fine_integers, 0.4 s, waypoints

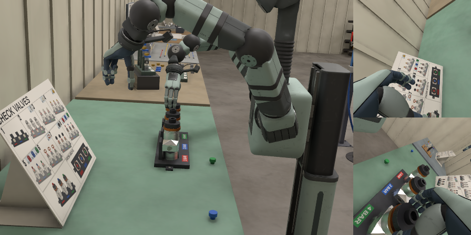R 409 -130 142, 0 -1 -100, 1 100 -1, 57, tips 13 4 104, 18 74 105, 3 74 105, -11 74 102. L 504 347 315, -1 0 -100, -82 57 1, 66, tips 13 0 105, 20 -79 106, 5 -78 106, -8 -34 55. Base. Camera 257 1372 547, 9 -95 -29, -99 -11 5
40942,-12994,14154,218,31405,-81,5728,1264,433,10438,1800,7420,10542,322,7421,10537,-1064,7436,10223,50396,34722,31511,14600,-27738,-130,6616,1268,34,10475,2013,-7867,10561,512,-7817,10567,-824,-3382,5528,0,0,0

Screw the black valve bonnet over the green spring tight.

40970,-13247,14186,-12627,28750,-82,5788,1234,462,10434,1799,7438,10542,324,7378,10547,-1062,7440,10221,50355,34716,31525,14593,-27730,-118,6595,1279,10,10478,2010,-7883,10559,508,-7833,10568,-823,-3360,5524,10,14,-6
